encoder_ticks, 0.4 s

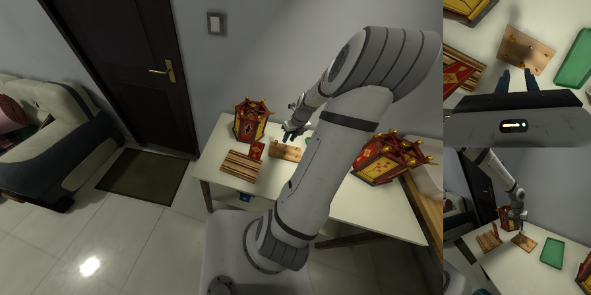R joints 20 24 112 0 43 -36, 513 -163 135, 1 0 -100, 27 -96 0, 32. Torso joints 462. Base. Camera -2 154 706, 62 3 -79, 5 -100 0
2273,2323,3327,2049,2536,1642,32,462,0,0,2048

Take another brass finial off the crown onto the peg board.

2181,2272,3244,2045,2672,1821,32,462,0,0,2048
